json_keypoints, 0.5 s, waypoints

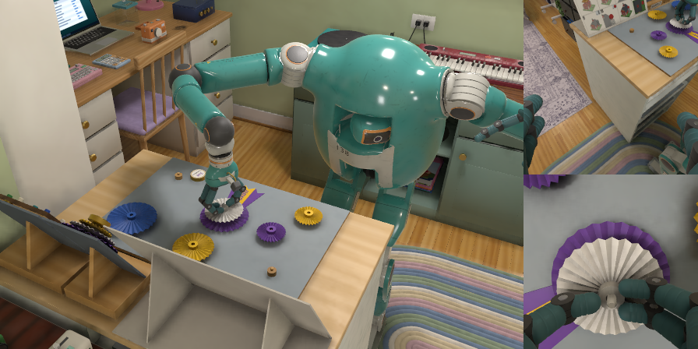R 487 -249 869, 0 0 -100, 89 -46 0, 14, tips 0 -17 129, 12 15 131, -12 14 130. L 233 365 1083, 64 -45 -63, -63 -78 -8, 126, tips 0 75 145, 12 -74 147, -12 -74 147. Base. Camera 1408 337 1747, -73 -37 -58, -46 89 0
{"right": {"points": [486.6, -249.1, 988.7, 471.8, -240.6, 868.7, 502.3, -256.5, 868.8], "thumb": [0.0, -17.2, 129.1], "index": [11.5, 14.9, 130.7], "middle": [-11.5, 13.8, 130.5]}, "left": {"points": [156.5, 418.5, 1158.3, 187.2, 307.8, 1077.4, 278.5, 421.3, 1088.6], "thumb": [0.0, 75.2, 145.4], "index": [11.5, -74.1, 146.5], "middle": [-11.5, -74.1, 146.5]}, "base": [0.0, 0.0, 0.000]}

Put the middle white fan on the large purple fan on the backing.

{"right": {"points": [486.6, -249.1, 982.4, 470.9, -240.2, 862.3, 503.1, -256.9, 862.4], "thumb": [0.0, -18.7, 129.4], "index": [11.5, 16.5, 130.8], "middle": [-11.5, 15.3, 130.6]}, "base": [0.0, -0.1, 0.000]}
